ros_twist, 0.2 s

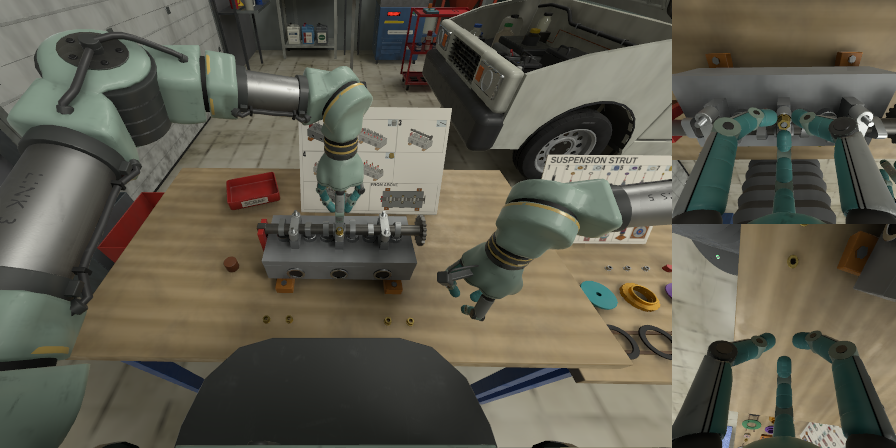R 326 -258 949, 0 1 -100, 96 -27 0, 24, tips 0 -20 147, 17 10 147, -17 10 146. L 507 -11 1015, 0 0 -100, 48 -88 0, 20, tips 0 18 147, 15 -9 146, -15 -9 147. Base. Head 0 48. Camera 105 -2 1417, 67 0 -74, 0 -100 0

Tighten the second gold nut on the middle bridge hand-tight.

right_twist: {linear: {x: 0.000, y: 0.000, z: 0.000}, angular: {x: 0.00, y: 0.00, z: 0.00}}
right_gripper: {position: 0.024}
right_thumb: {thumb_x: 0.000, thumb_y: 0.000, thumb_z: 0.000}
right_index: {index_x: 0.000, index_y: 0.000, index_z: 0.000}
right_middle: {middle_x: 0.000, middle_y: 0.000, middle_z: 0.000}
left_twist: {linear: {x: 0.000, y: -0.002, z: 0.002}, angular: {x: 0.00, y: 0.00, z: 2.07}}
left_gripper: {position: 0.020}
left_thumb: {thumb_x: 0.000, thumb_y: 0.000, thumb_z: 0.000}
left_index: {index_x: 0.000, index_y: 0.000, index_z: 0.000}
left_middle: {middle_x: 0.000, middle_y: 0.000, middle_z: 0.000}
cmd_vel: {linear: {x: 0.000, y: 0.000}, angular: {z: 0.00}}
head: {pan: 0.00, tilt: 0.00}
